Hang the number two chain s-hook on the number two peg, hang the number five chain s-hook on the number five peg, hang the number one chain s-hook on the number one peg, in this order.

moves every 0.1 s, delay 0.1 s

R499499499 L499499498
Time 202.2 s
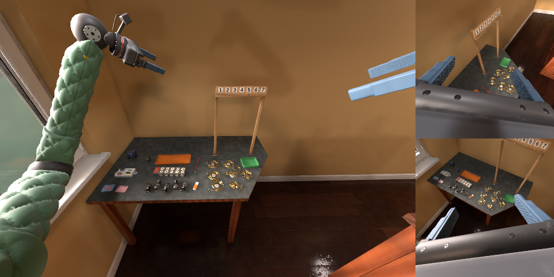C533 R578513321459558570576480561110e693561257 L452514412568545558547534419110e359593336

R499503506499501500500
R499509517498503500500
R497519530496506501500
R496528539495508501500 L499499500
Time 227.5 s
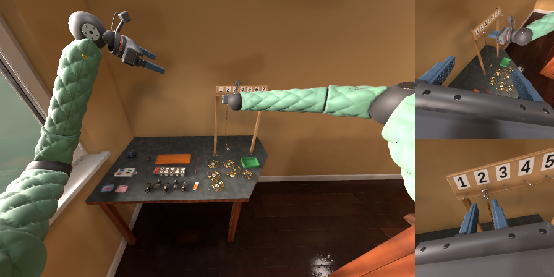C534 R536567466496521598600499504026e636527333 L452514410568545558547534419110e359592334

R494532456491491494500e512501492
R494534459490489494500e510501493
R493535462491489494494e507500495
R492538462491488494500e505502497
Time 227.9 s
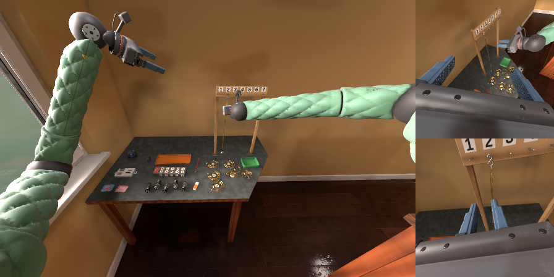C534 R533579451488531594599493515026e641526329 L452514411568545558547534419110e359592335

R492539463491488494500e502503499
R493540466491488494500e501504500
R492541468492488494500e505518501
R491542469492488495500e504524503
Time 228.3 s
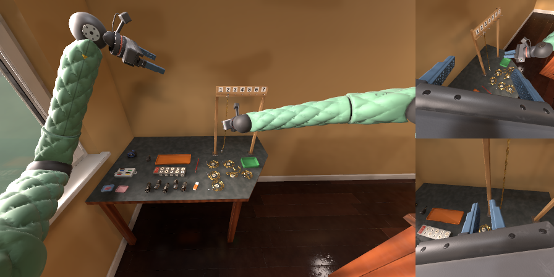C534 R529598434474545585593487535020e646528326 L452514411568545558547534419110e359592335

R492545469492488495500e505530503
R492543471493487495500e503526503
R492545472493487496500e501529504
R491545473493487496500e497525506
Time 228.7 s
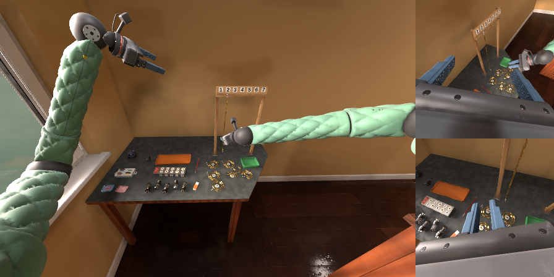C534 R525617422463556574583485553020e649539325 L452514411568545558547534419110e359592335

R491548474493486496500e498526505
R492546476493486496500e494522507
R493547477493486497500e492521508
R493546478494486497500e489516510
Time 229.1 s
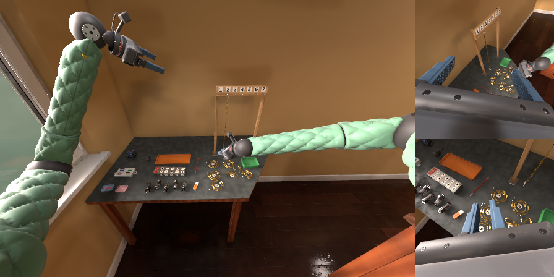C534 R521635413455565561572486568020e649547326 L452514411568545558547534419110e359592335

R493549478494486497500
R493548480494486498500e478506517
R493550481494486498500
R493552482495486498500
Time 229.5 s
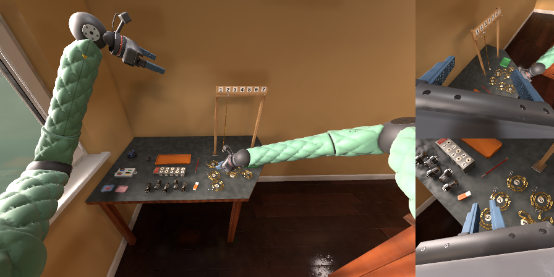C534 R518656404447572545556490582020e645552330 L452514411568545558547534419110e359592335

R494551485495485498500
R496549487495486499500
R498542492496488499500e423470538
R499537492496490499500e432483531 L501498498
